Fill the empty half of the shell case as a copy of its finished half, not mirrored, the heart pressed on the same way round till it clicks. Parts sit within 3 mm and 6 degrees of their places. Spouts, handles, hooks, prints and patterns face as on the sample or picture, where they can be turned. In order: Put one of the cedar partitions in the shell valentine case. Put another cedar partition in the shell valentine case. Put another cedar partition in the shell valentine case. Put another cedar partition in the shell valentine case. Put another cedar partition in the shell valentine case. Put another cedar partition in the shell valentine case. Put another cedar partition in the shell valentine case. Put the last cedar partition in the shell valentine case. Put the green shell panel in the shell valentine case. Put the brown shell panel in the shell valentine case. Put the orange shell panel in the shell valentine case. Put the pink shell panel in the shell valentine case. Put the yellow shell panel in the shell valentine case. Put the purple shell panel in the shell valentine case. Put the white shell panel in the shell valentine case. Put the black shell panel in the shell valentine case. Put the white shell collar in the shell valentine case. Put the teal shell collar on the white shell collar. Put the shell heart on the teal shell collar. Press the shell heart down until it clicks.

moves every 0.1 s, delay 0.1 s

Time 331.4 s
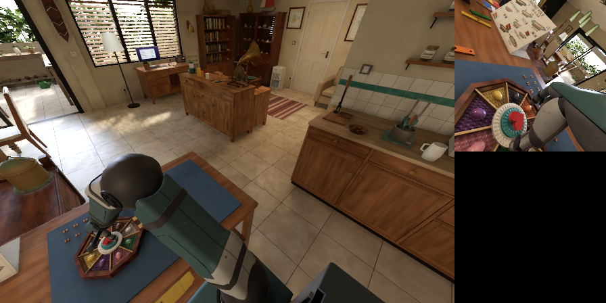C538 R371669333501600509404499528050t515503625i515591626m506544575e455552301

R501517497513483498500t500514500i500490500
R500516499507491499500t500512500i500489500
R500511499t500510500i500489500
R500505499t500508500i500488500
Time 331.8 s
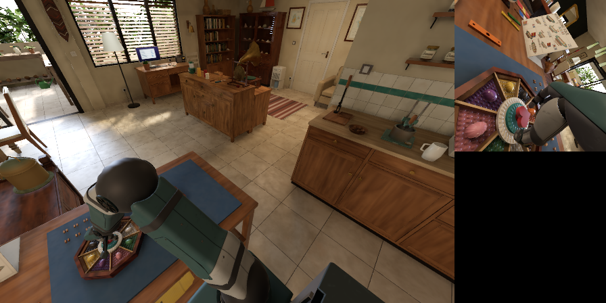C538 R372674332500596527400500503031t515517625i515581626m506544575e452554301

R500502499500500500500t500508500i500487500
R500500500t500509500i500487500
Rt500502500i500493500
Rt501503498i501495498m500500499
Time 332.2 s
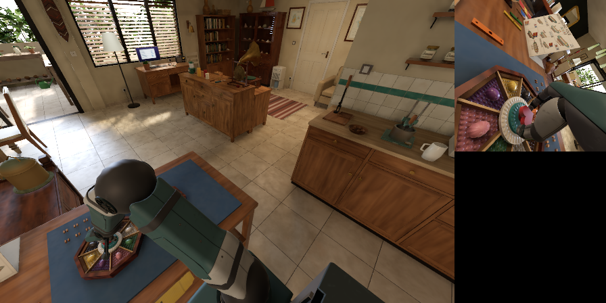C538 R372676332500596528400500502019t515524625i515570626m506544575e451555301

Rt501508497i501492497m500500497
Rt501511497i501490497
Rm500500497
Ri501489497m500500497
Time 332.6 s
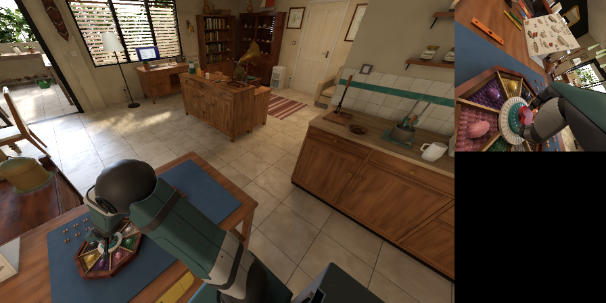C538 R372676332500596528400500502017t515524624i515569626m506544572e451555301

Rm500500497
Rm500500497
Rm500500497
R501498500
R500497500m500500497
hold
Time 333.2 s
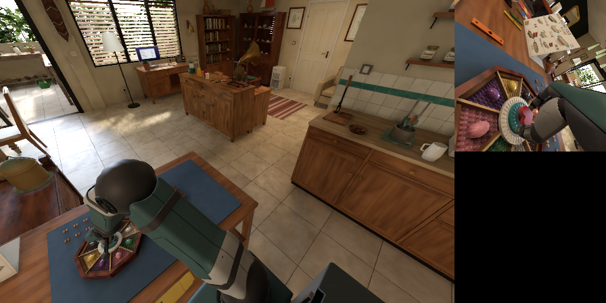C538 R372676332500596527400500502017t515524624i515569625m506544567e451555301

Rm500500497
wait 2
R501498500t500505499i501495499
R501499500t500501500i500501500m500500501
Rt500498500i500502500
Rt500496500i500504500
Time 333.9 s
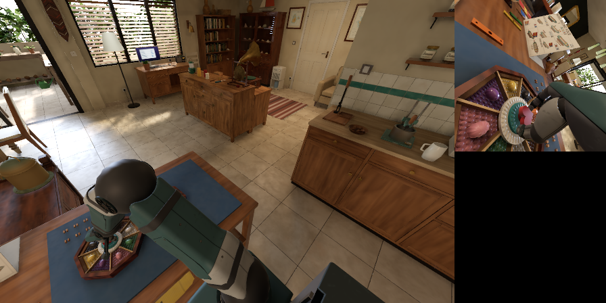C538 R372676332500596528400500502019t515524624i515571625m506544564e451555301

R500499500t500489500i500510500m500500503
R500498500t500481500i500518500m500500506
R500496500t500484500i500515500m500500506
R501493500t500490500m500500506
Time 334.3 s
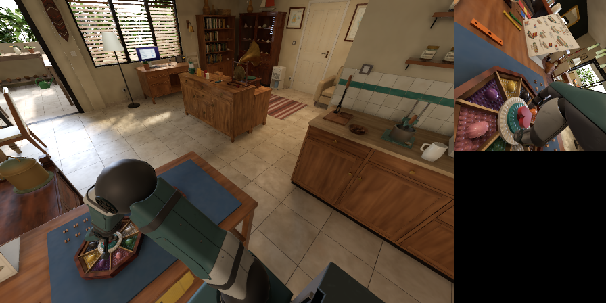C538 R372675332500596528400500502039t515510625i515584626m506544568e451555301

R505483499t500497500m500500504
R511471496m500500503
R524459491
R536454486
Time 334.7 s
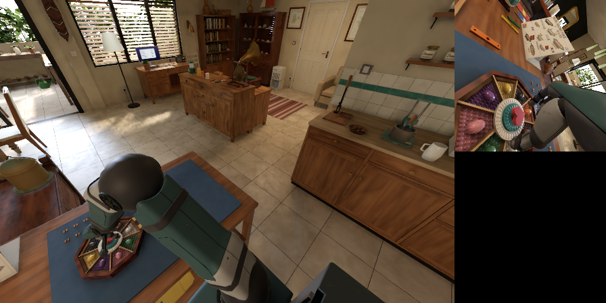C538 R375666331500596528400499502047t515504625i515589625m506544574e456550299

R541457485
R539464485
R528478490
R516489494
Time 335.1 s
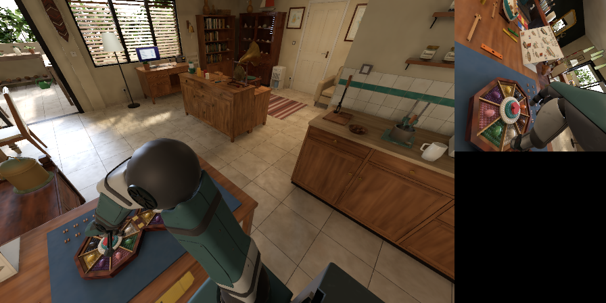C538 R390650325500596528400499502047t515504625i515589625m506544574e475537291

R506496498
hold
hold
hold
